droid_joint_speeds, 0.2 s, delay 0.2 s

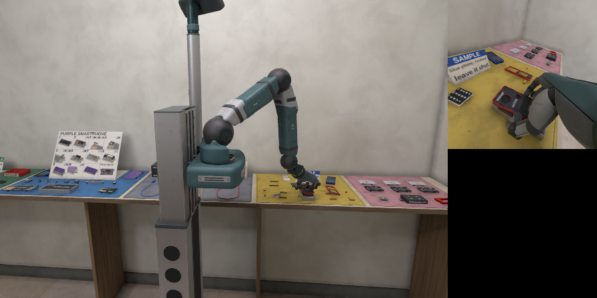R joints -38 51 124 -39 41, 444 343 886, -5 46 -88, 99 11 0, 27, tips 16 18 107, 16 76 108, 7 44 64. Torso joints 743. Base. Camera 209 -1070 1405, -12 97 -22, 99 12 -1

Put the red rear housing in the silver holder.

[0.08, 0.01, -0.11, -0.01, 0.20, 0.87, 0.000, 0.000, 0.000, 0.000, 0.000, 0.000, 0.000, 0.000, 0.000, 0.000, 0.000, 0.000, 0.00]
